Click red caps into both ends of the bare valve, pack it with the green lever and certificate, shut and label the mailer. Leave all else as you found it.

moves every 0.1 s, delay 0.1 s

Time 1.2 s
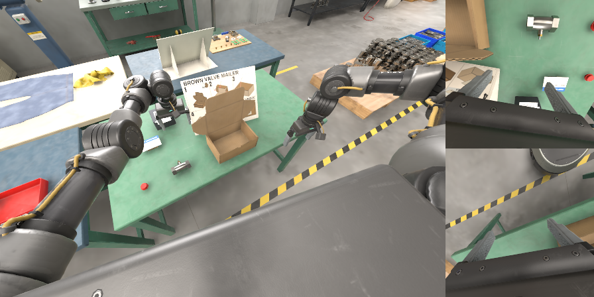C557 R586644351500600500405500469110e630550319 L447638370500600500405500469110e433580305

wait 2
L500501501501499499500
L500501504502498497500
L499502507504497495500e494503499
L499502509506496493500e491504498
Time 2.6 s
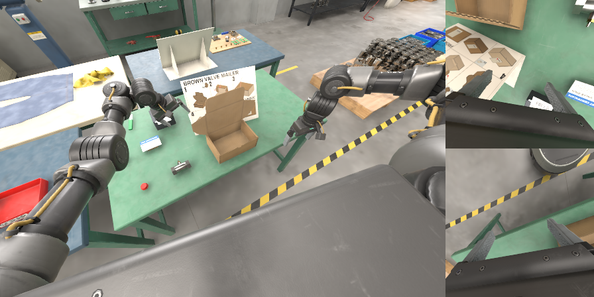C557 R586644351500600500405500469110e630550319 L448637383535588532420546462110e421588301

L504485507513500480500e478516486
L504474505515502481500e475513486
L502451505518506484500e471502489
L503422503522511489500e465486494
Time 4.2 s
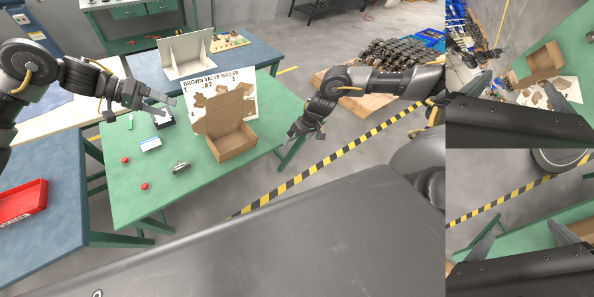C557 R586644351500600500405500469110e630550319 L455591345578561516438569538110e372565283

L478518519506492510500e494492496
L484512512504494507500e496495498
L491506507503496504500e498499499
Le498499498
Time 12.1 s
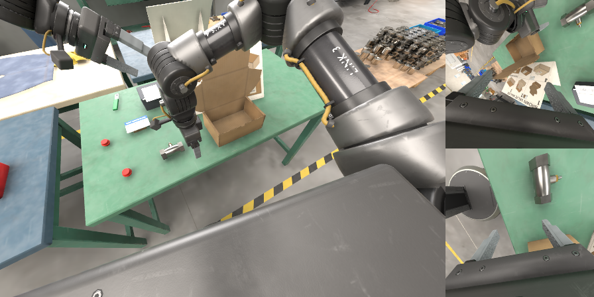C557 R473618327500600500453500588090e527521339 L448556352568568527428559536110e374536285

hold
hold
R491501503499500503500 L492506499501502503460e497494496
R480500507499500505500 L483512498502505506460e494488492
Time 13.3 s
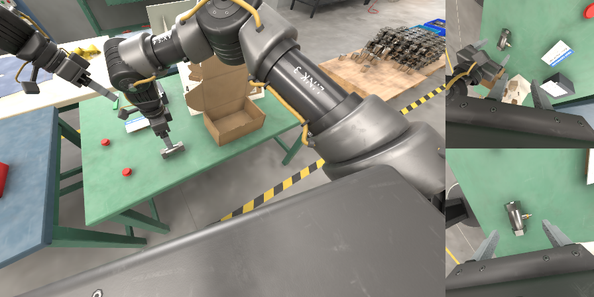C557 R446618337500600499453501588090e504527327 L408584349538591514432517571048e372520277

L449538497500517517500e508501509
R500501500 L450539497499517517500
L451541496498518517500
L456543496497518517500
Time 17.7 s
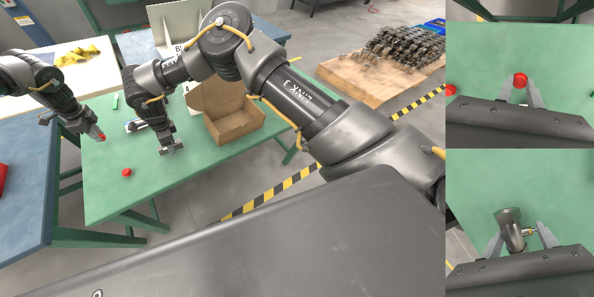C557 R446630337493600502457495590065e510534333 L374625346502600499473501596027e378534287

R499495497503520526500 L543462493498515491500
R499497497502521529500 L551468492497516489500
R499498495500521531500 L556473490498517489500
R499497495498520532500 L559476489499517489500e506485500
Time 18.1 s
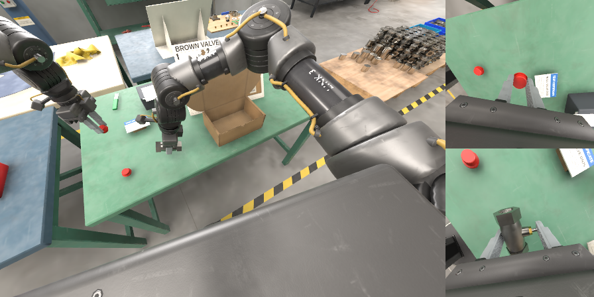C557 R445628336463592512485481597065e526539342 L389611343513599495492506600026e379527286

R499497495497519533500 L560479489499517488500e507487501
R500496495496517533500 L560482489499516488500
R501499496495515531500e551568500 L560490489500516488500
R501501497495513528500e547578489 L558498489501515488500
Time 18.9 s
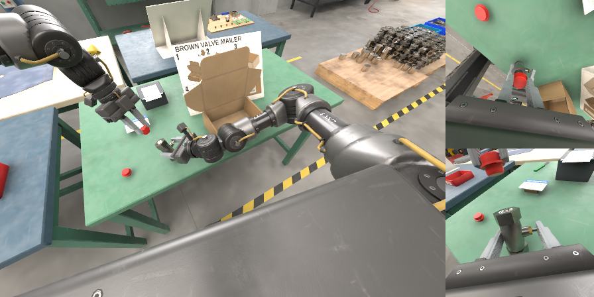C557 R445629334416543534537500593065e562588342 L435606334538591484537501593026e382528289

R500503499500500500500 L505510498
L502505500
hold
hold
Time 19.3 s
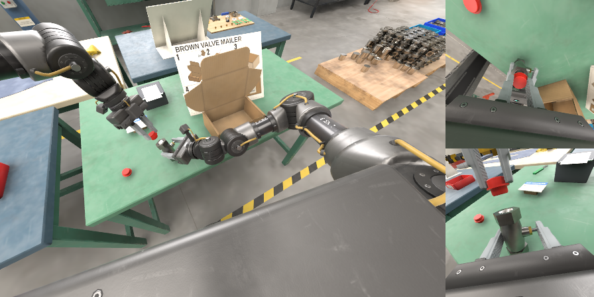C557 R445629334416542534538500593065e562588342 L438610333539591484537500593026e382531290

L500500500
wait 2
L503504499
L506508498
L508511497
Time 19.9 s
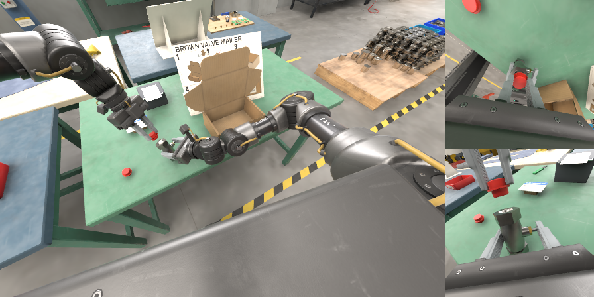C557 R445629334416542534538500593065e562588342 L439611333539591484537500593026e382532290

L508513497500500501500
L507513497
L505511498
L504509498
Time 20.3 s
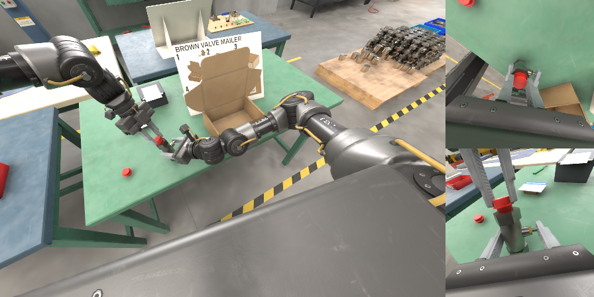C557 R445629334416542534538500593065e562588342 L442616332538591484537500593026e382535291

L504509498
L504511498
R499503500 L504512499
L503510499
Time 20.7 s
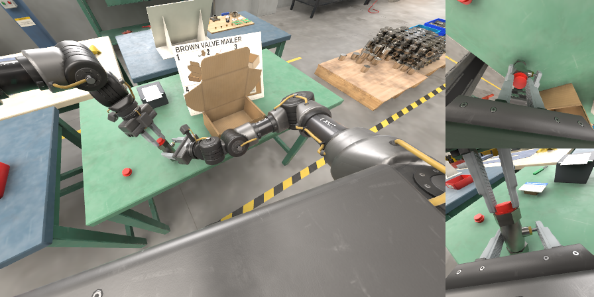C557 R446629334416541534537499593065e562589342 L442617332538591484537501593026e383536292

L502508499
L500503500
L498499501
L498497501
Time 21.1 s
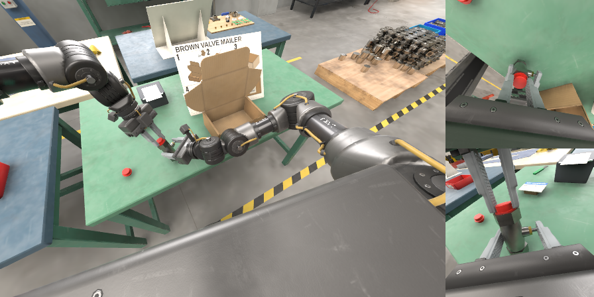C557 R446629334416542534537500593065e562588342 L442617332538591484538501593026e383536292

L498496501
hold
hold
hold
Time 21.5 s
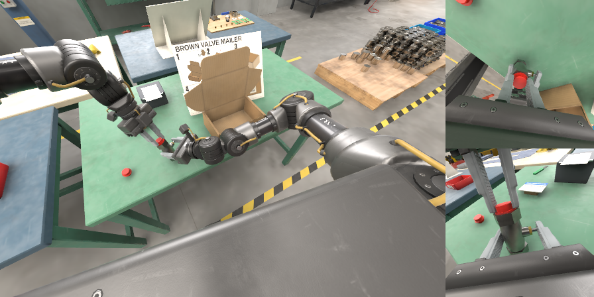C557 R445629334416541534537500593065e562588342 L442617332537591484538501593026e383535291

L500496500500500499524
hold
hold
hold
L499500499500500500500
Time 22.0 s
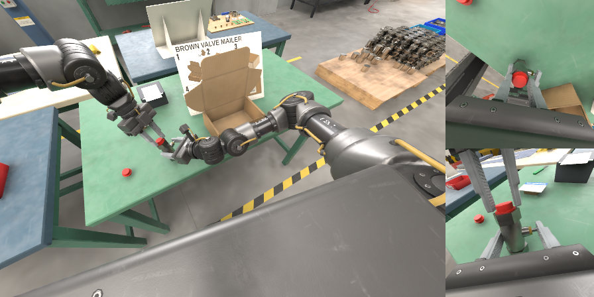C557 R445629334416541534538500593065e562588342 L442616332538591484538501593047e383535291

hold
hold
L500500500
L498495501
L495487503
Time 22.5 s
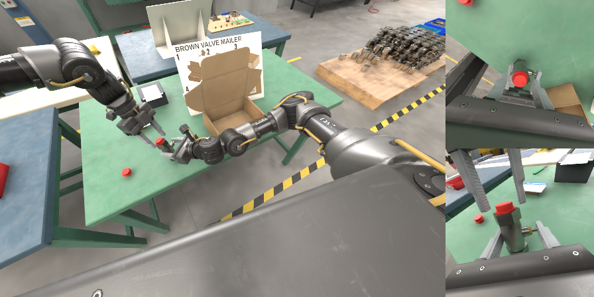C557 R445629334416541534538500593065e562588342 L442616332538591484538501593050e383535291

L488479502501500501497
L480473498502501504497
R501502499 L471477490503502507500
R501501499 L462489479505503511500e481477476
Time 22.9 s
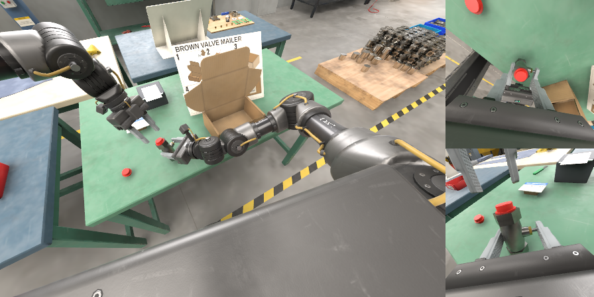C557 R445629334416541534538500593065e562588342 L437608332536592485538500592049e381529289

R500497499499500499500 L457503469507503514500
R500490499498501500500 L457514464507503515500
R500483499492504503500 L460522465506503515500
R500483500483509507500 L467527470506503514500
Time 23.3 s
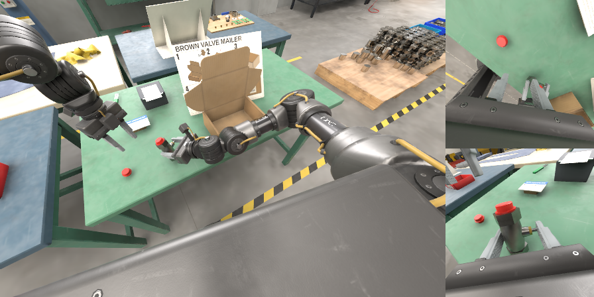C557 R446627334416543534539503592065e562586343 L417609319515599494542499591047e369523275

R500488500473514512500 L477527478505503512500
R500494500465518515500 L487522487503502508500
R501497500461519516500e505515493 L494514494
R501498500460520517500 L498507498500500501500
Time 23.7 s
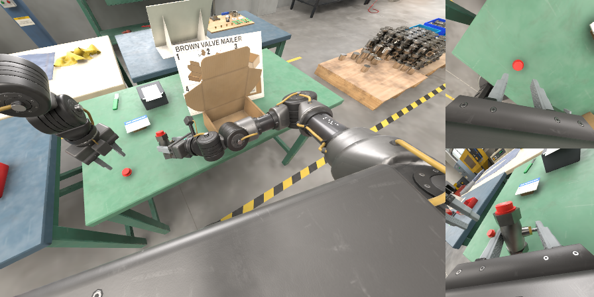C557 R445623334416543534551540576065e564589342 L409618311501600500545499589047e366526273

R500498499459521517500 Le503497502
R500498499458521517500
R500498499459521517500e503515491
R501498499460520517500
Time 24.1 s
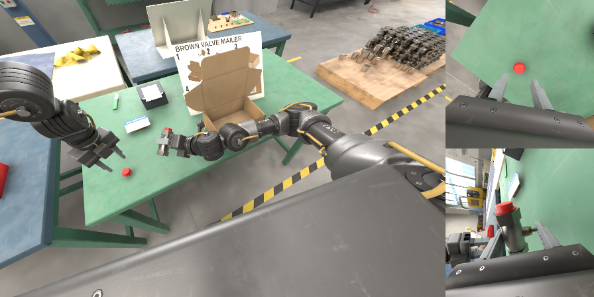C557 R445623334416542534549587512065e566598337 L408620311500600500546500589047e366526273

R500498499459520517500
R500499500458521517500
R500498500459521517500
R501499499459521517500e501516489
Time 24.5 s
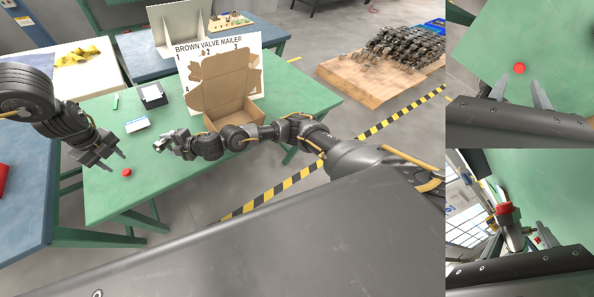C557 R445623334416542534524585454065e567603333 L408620311500600500546500589047e366527273

R501499499459520517500 L500500499
R500498499459520517500
R500499499462519516500
R501501500466517514500
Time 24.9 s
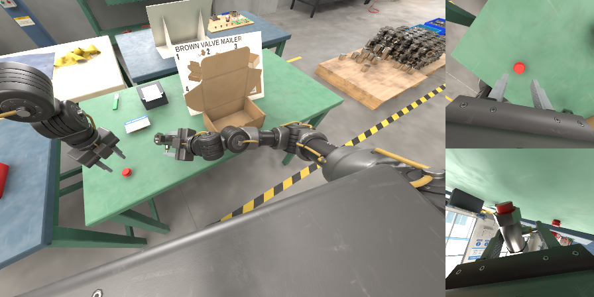C557 R445623334416542534481536409065e567612327 L408620310500600500545500589047e366527273

R501504500474513511500
R500508499485508506500
R500510499493504503500
R500508500
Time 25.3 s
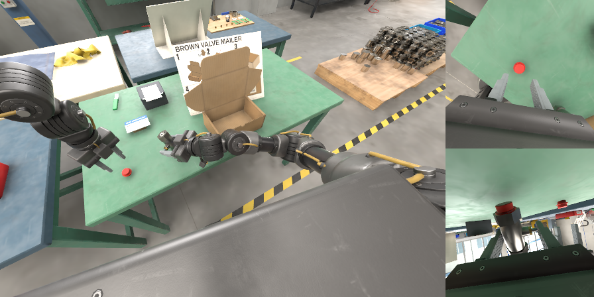C557 R445626334416543534463502407065e567617322 L408620310500600500545500589047e366527273

R501505500
hold
hold
hold
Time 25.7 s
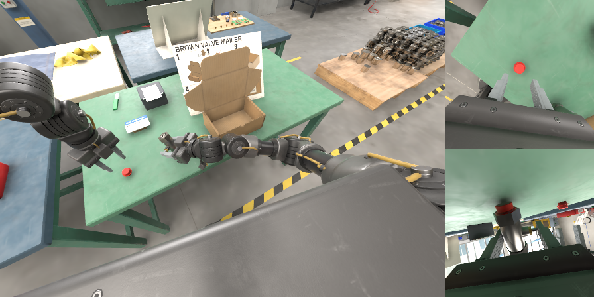C557 R445628334416542534463501407065e567618321 L408620311500600500545500589047e366527274

hold
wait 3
L500506500
L499514500
L499526500
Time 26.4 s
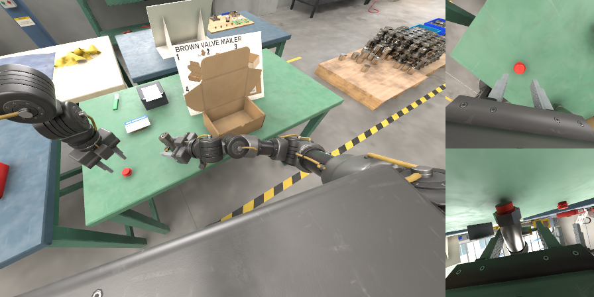C557 R445628334416542534463501407065e567618321 L408623310500600500546500589047e366529274

L499533500
L499532500
L499525500
L500514500
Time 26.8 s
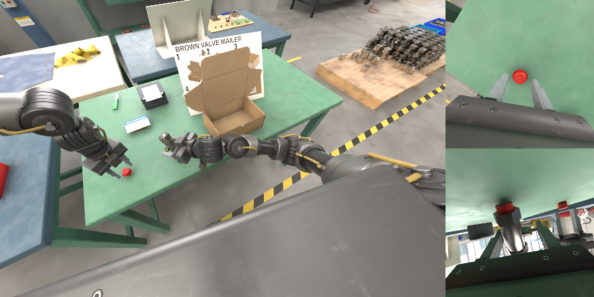C557 R445628334416542534463501407065e568618321 L407635310500600500546500589047e366536276

L501507500
hold
hold
hold
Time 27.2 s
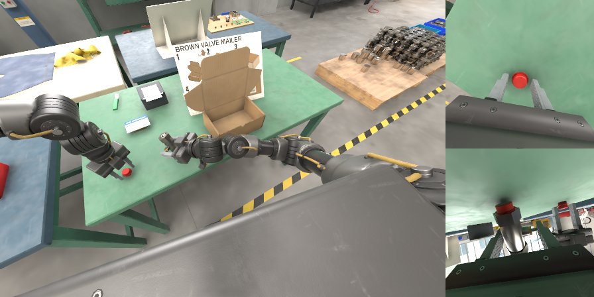C557 R445628334416542534463501407065e567618321 L407638310500600500546500589047e366539277

L500499500500500500460
L500500500500500500460
L500500500500500500460
L500500500500500500460
L500500500500500500471
hold
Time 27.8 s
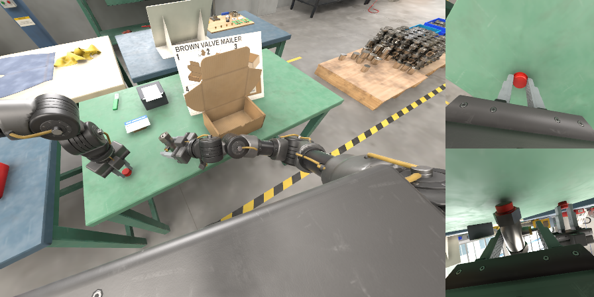C557 R445628334416542534463501407065e567618321 L407638310500600500546500589026e366539277

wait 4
L500493500
L500485501
L502473503499500499500
L505463505498499497500e502474495
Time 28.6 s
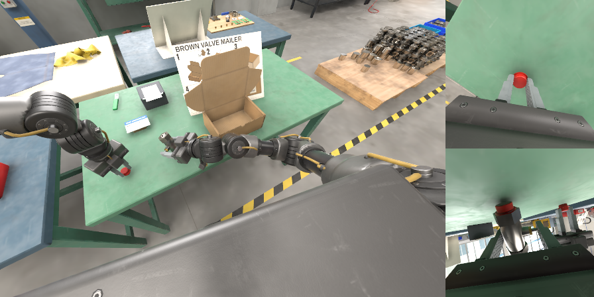C557 R445628334416542534463501407065e568618321 L407635310500600501546499589026e365537276

L512458513497498494500e505474498
L520457522496498491500e510477504
L527460531494498488500e517482512
L531464536494498487500e523487519
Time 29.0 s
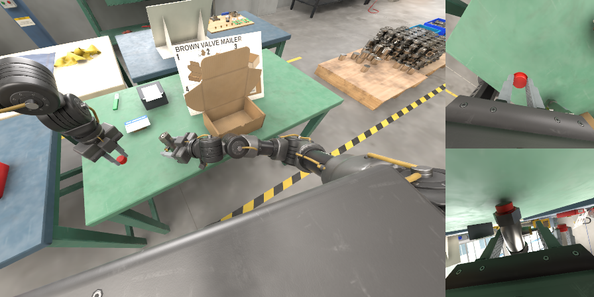C557 R445628334416542534463501407065e568618321 L414616317510599496543499590026e370525277

L535467539494497487500e528491524
L537472539494497487500
L537483535494497488500
L535494529495498489500
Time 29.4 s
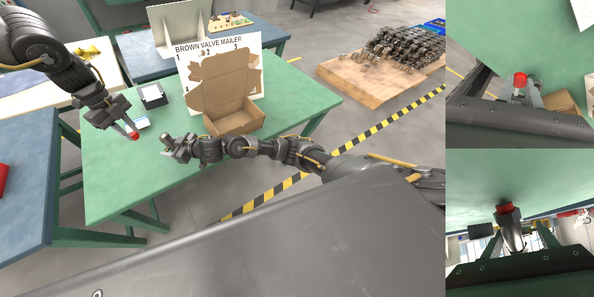C557 R445628334416542534463501407065e567618321 L426604332527595488540500592026e379523285

L528506518497498493500
L520515507499499496500
L512515501
L505511499500500499500
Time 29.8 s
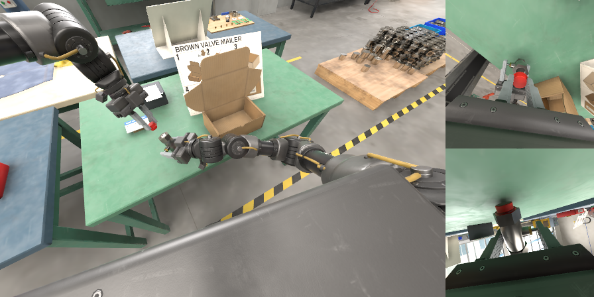C557 R445628334416542534463501407065e567618321 L439606340538591483538501593026e389529294

L502505499
hold
hold
hold
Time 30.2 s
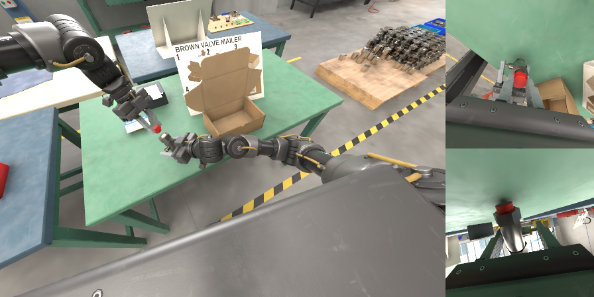C557 R445628334416542534463501407065e567618321 L440608339539591484538501593026e388530294

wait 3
L502504499
L505509498500499499500
L507513498
L507514498500500498500
L507514497
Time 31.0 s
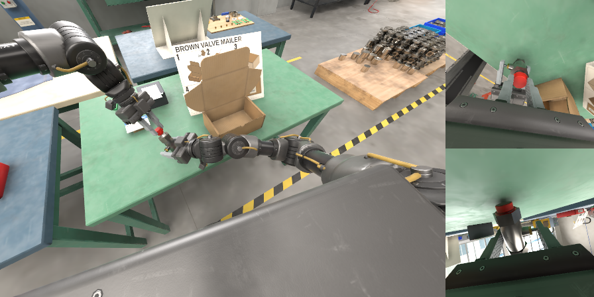C557 R445628334416542534463501407065e568618321 L443612339540590484537500593026e388534294

L505511498
L505509498
L505509498
L505512498
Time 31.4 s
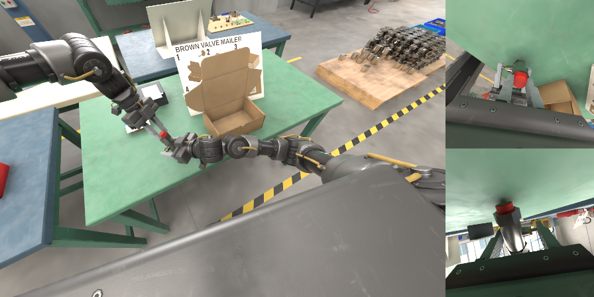C557 R445628334416542534463501407065e568618321 L444615338541590484537500593025e387536295

R500503500 L506513498
L505512498
L504510499
L502505500
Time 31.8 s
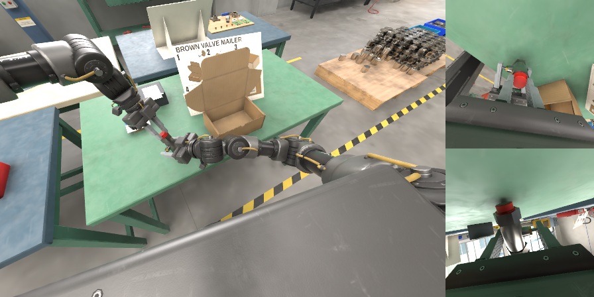C557 R445628334416541535462501407065e568619321 L444615338541590484537499593025e387537295

L500501500
L499499501
L499498501
hold
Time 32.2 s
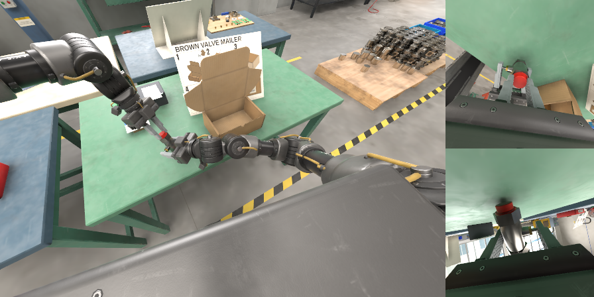C557 R445628334416542534463501407065e567618321 L444615338541590484537500593026e387536295

hold
L499498501500500500524
hold
hold
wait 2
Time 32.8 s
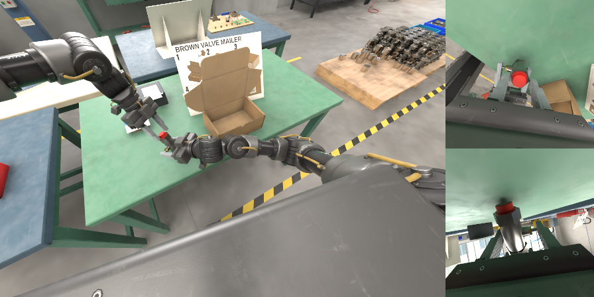C557 R445628334416542534463501407065e567618321 L444614338541590484537500593050e387536295

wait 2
L500500500
L498495501
L494487502
L487478502501501501488
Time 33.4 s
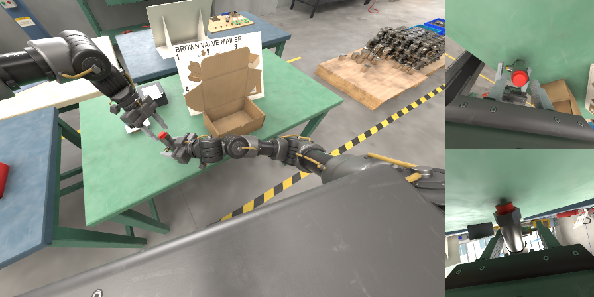C557 R445628334416542534463501407065e567618321 L443612339541590484537500593050e387534294

L479471501502503502500e497473491
R501500500 L469470497504506504500
R501495500 L459476488507510507500
R503487499501499498500e497486514 L452486479508513509500
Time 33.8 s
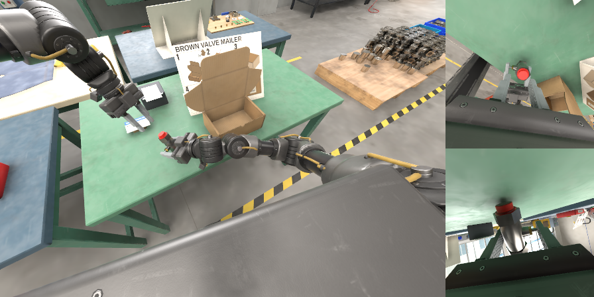C557 R445628334416542534463501407065e567618321 L432601338536592486543497590038e385525291

R506476497504497495500e495473525 L448493473509514509500
R513474494508493488500 L447499469508515510500
R522477491512488482500 L447503467508515510500
R529481489514484476500 L449505468507515511500e474491465
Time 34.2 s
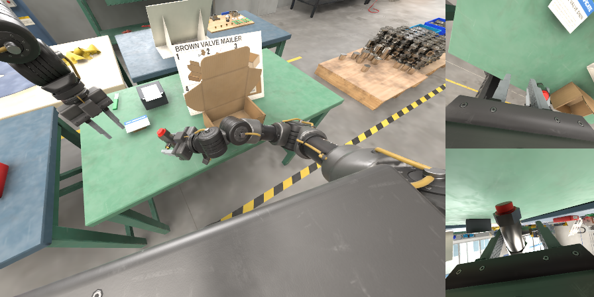C557 R451619331420552530474515405065e565601335 L408599325519598493564493576038e371516273

R533484487514482473500 L449506468506515511500e476492465
R535485485513481470500e467399531 L452506469505514510500e480496467
R534487483511479469500e469393520 L460505474504512509500e482499471
R534486483508479469500e474395507 L472503482503508507500e488500480
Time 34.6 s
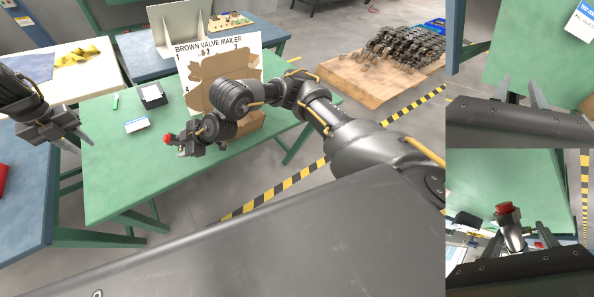C557 R465614324440577521512535407065e553561349 L388602312503600499579498561038e361515259

R537486484505478469500e481405496 L486502490501504504500e494500489
R538486485502477470500e486416488 L496501496500502501500e498500496
R539486485499476470500e489426484
R536486487497478473500e489445483 L500499500
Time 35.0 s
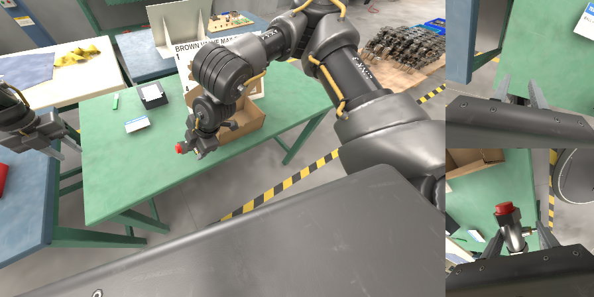C557 R480609317474596509555523420065e545526345 L384602310500600500582500558038e359515256

R532488489496481476500e489458484
R523491491496486483500e491469486 L500500500
R513494495497492490500e493482491
R507496498499496495500e497492496
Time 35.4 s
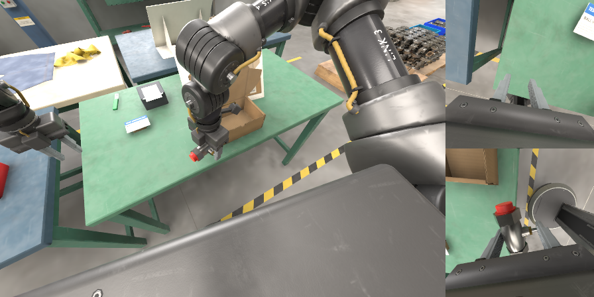C557 R491606314499600501574501433065e542513340 L384603310501600500582500558038e359515256

Re499497498
hold
hold
hold
B503500497
